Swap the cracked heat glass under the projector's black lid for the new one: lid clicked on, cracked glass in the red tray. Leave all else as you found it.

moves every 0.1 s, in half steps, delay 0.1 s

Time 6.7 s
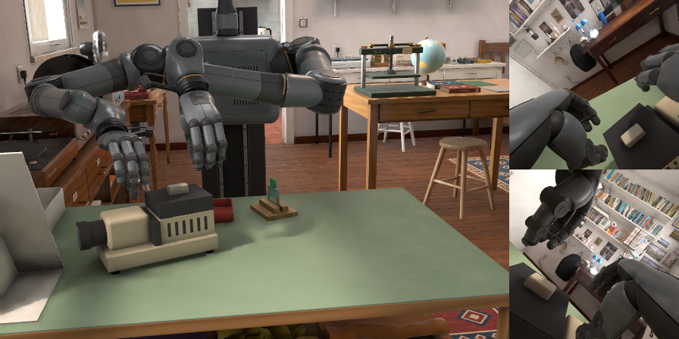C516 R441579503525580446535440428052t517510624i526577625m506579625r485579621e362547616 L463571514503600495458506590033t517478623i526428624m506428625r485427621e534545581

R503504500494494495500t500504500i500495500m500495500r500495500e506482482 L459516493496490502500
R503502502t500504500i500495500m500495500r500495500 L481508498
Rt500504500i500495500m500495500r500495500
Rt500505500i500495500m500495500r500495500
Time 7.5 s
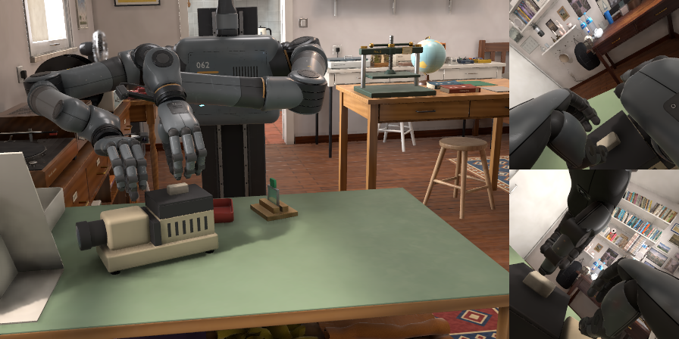C516 R441580502528579445536438430031t517520624i525566625m506568625r486567621e362545615 L460572513503600494455507589033t517478623i526428624m506428625r485427621e528545581

R505502509t500506500i500495500m500495500r500495500 L502502507
Rt500506500i500495500m500495500r500495500
Rt500506500i500495500m500495500r500495500
Rt500506500i500496500m500495500r500495500
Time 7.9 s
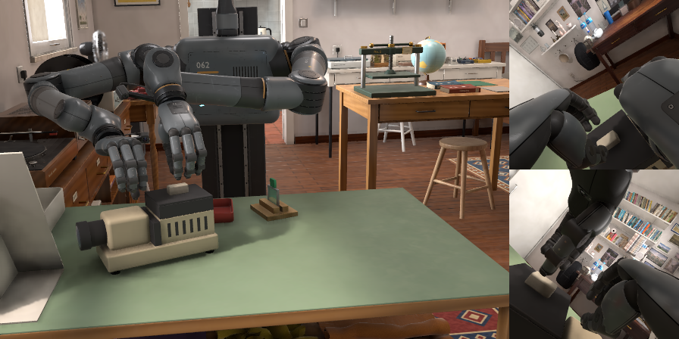C516 R441580503528579445536438430018t517526624i525560625m506562625r486561621e362545616 L460572514503600494455507589033t517478623i526428624m506428625r485427621e528545581

Rt500506500i500497500m500495500
Rt500506500m500497500
Rt500506500r500499500
R502504507t500505498i500498499m500498499 L503506502
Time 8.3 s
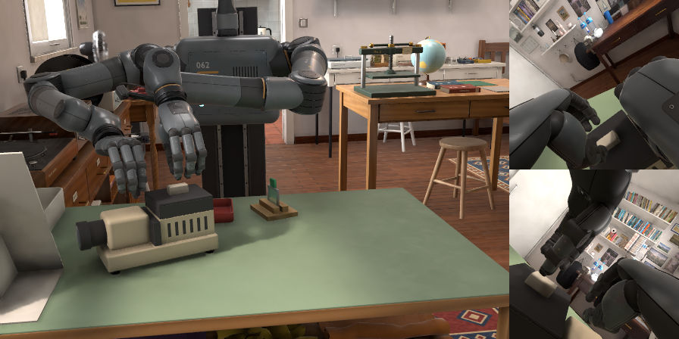C516 R441580503528579445536438430006t517534624i524557625m506557625r486558621e362545616 L460573514503600494455507589033t517478623i526428624m506428625r485427621e528545581

R502514507t501512496i499493498m500496499 L503516502
R503522505t500501500i500501500m500499500 L503526502e494504501
R503524505i500502500m500501500 L502530501501500498500e493504502
R503522505i500503501 L503528502t500495500i500504500m500505500r500505500e493506502
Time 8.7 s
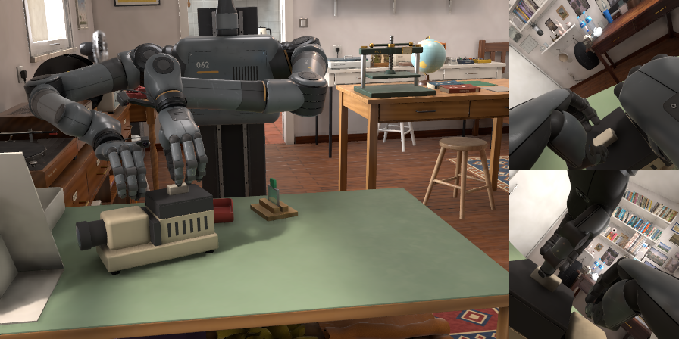C516 R441583503528579445536438430001t517538623i524556624m506556624r486558621e362548616 L460577513503600494455507589033t517478623i526428624m506428625r485427621e528547582

R503520505 L502524504
R503516505 L502516504m500505500r500505500
R503516505 Lt500496500i500504500m500505500r500505500
R503514502 Li500504500m500505500r500505500
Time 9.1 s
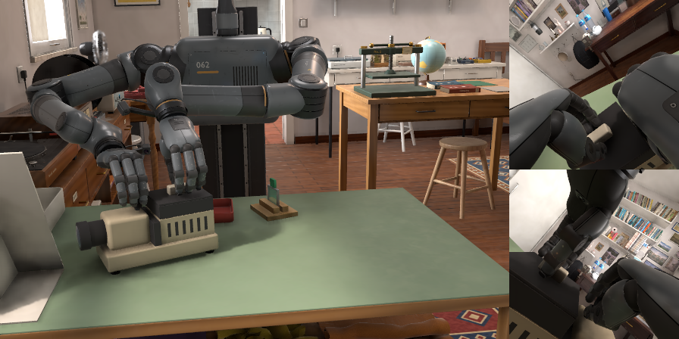C516 R442587503528579445536438430003t517538623i524557625m506557624r486558621e363550616 L460580514504600494455507589023t517473623i525432624m506434625r486433621e528548582

R503516502 Lt500497500m500505500r500505500
R503518502 Lt500497500i500504500m500505500r500505500
Rt499495501 Lt500496500i500504500m500500499r500505500
Rt499493502 L502506501t500496500i500504500m500500499r500505500
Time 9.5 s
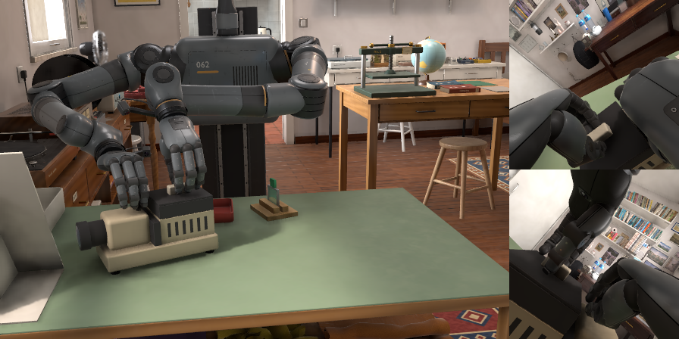C516 R442588504528578445536438430000t517542622i524557625m506557624r486558621e363551616 L460580514503600494455507589017t517471624i525437625m506437625r486440621e528548582

Rt499491503 Lt500495500i500502500r500505500
Rt499490503 Lt500494500i500499500r500506500
Rt499489503 Lt500494500r500506500
Rt499488503 Lt500493500
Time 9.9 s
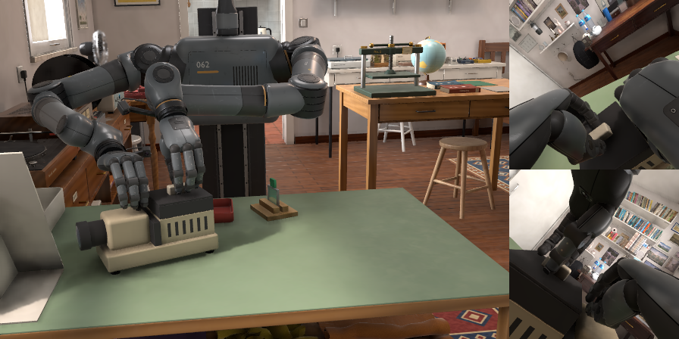C516 R442588504528578445536438430000t517542622i524557625m506557624r486558621e363551616 L460580514503600494455507589016t517469624i525436625m506436625r487446621e528548582

Rt499487503 Lt501491497i500505498m500502499r500496500
Rt499486503 Lt503472489i499516495m500508497
Rt499485503 Lt506457476i498526489m500514494
R502514501t499485503 Lt508453470i498529487m500516493
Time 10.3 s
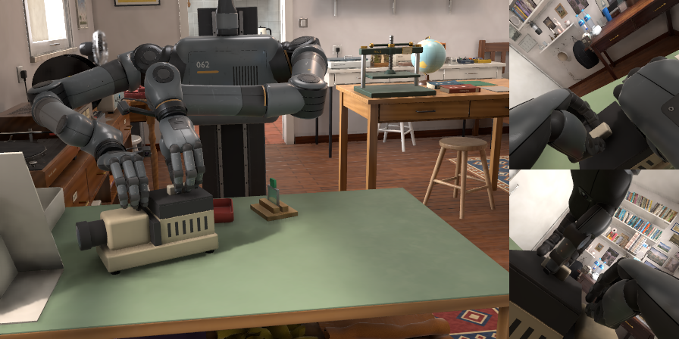C516 R442587503528578444536438430000t517540623i524557625m506557624r486558621e363551616 L459580514503600494455507589011t516465623i525437624m506437624r486442621e528548582

Rt499484503 Lt508453471r500501500
Rt499484503 Lm500516493r500501500
Rt499483503 Li498529486
R502520501 L504502498
R503532500t499483504 L504500498
R503542500t499482504 L505494497
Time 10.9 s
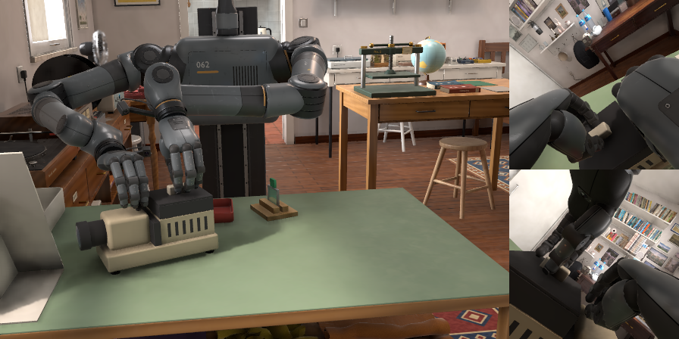C516 R442588503529578444536437431000t517541622i524557625m506557624r486558621e363552616 L459580514504600494455507589011t516464623i525437624m506436625r487443621e528548582

R504550498504500501500 L504486498
R504550495t498477505 L504478498
Rt498473505 L504474498
Rt497470505 L507484495500500500500t512456472m500519491
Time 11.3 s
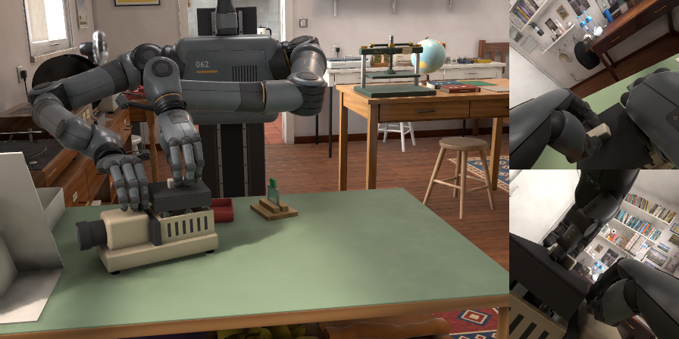C516 R442589503530577444535436431000t518547621i525558625m506557624r486558621e364552615 L459576515504600494455507589011t512464623i525438624m506434625r487443621e528546582

Rt497467505 L508486493
R507536495t497465506 L511484496
R506524499t497463506 L515478497
R504508501t497462506 L522474497
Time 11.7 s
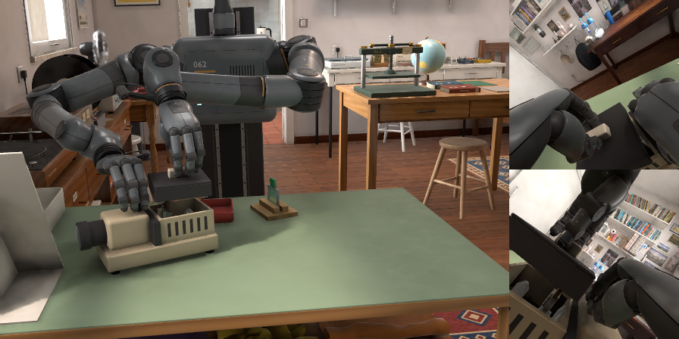C516 R442588503530577444535437431000t518543621i524557625m506557624r486558621e365553614 L461570515504600493454508589011t513464623i525438624m506435625r487443621e530545581

R501488506t497462505 L526470503
R499476504508504503500t497457502i501506500m500506501r499506500 L532470502t513456472m500520490
R495476496514508501500t498460498i501510500m500510500r499510500 L532476498e514486498
R490476487521512496500t499471497 L537482491e527484498
